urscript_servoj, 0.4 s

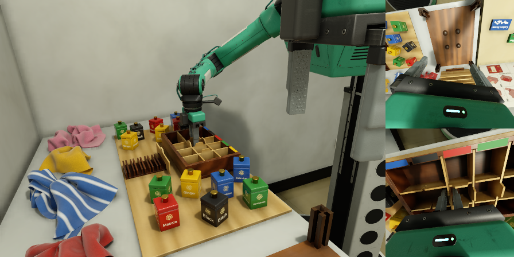R joints 53 30 -81 106 57 -89 56, 480 -86 817, 0 -1 -100, -29 96 -1, 15. L joints -48 81 61 120 91 -104 23, 385 528 1100, 0 0 -100, 0 100 0, 110. Torso joints 696. Base. Camera 527 753 1187, -5 -93 -35, -100 7 -6
servoj([0.9287, 0.5317, -1.4127, 1.8542, 0.9894, -1.5515, 0.9856]) # right
rq_move(220) # right
servoj([-0.8304, 1.4149, 1.0631, 2.0964, 1.5930, -1.8182, 0.3998]) # left
rq_move(0) # left
set_torso([0.696])
set_base([0.000, 0.000, 0.0000])

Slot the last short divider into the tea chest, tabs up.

servoj([0.9967, 0.5370, -1.3800, 1.9045, 1.0706, -1.6133, 0.9562]) # right
set_base([0.000, 0.000, -0.0001])
